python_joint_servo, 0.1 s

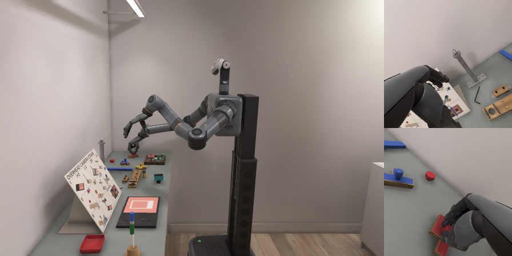R joints 24 44 -19 63 49 -44 2, 651 -473 43, 0 1 -100, 100 -2 0, 7, tips 17 36 123, 25 59 124, 6 59 124, -13 41 59. L joints 43 50 -34 120 41 -93 56, 587 152 335, 0 0 -100, -100 0 0, 96, tips 17 13 122, 29 -106 123, 6 -107 125, -18 -107 121. Torso joints 744. Base. Camera 488 1769 716, -13 -97 -20, -99 13 3
right.servo_j([0.423, 0.775, -0.335, 1.098, 0.856, -0.768, 0.030])
right.gripper.move(0.007)
right.move_thumb(0.017, 0.036, 0.123)
right.move_index(0.025, 0.059, 0.124)
right.move_middle(0.006, 0.059, 0.124)
right.move_ring(-0.013, 0.041, 0.059)
left.servo_j([0.759, 0.875, -0.593, 2.099, 0.710, -1.630, 0.980])
left.gripper.move(0.096)
left.move_thumb(0.017, 0.013, 0.122)
left.move_index(0.029, -0.106, 0.123)
left.move_middle(0.006, -0.107, 0.125)
left.move_ring(-0.018, -0.107, 0.121)
torso.move(0.744)
base.move(0.000, 0.000, 0.000)

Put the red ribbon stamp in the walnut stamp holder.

right.servo_j([0.424, 0.774, -0.336, 1.094, 0.857, -0.768, 0.029])
right.gripper.move(0.000)
right.move_thumb(0.019, 0.048, 0.119)
right.move_index(0.025, 0.053, 0.122)
right.move_middle(0.006, 0.053, 0.121)
right.move_ring(-0.013, 0.042, 0.057)
left.servo_j([0.760, 0.874, -0.593, 2.098, 0.710, -1.630, 0.980])
